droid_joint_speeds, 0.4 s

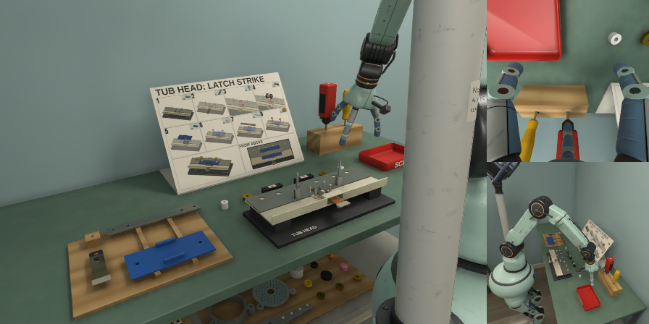R joints 32 29 102 20 33 -107, 486 -263 99, 26 0 -96, 49 86 13, 142, tips 0 -82 147, 71 41 146, -73 42 146. Torso joints 305. Base. Camera -227 493 422, 82 -43 -39, -48 -88 -4

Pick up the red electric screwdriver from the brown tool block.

[0.01, -0.03, 0.03, 0.00, 0.00, -0.01, 0.00, 0.000, 0.000, 0.000, 0.000, 0.000, 0.000, 0.000, 0.000, 0.000, 0.000, 0.000, 0.000, 0.000]
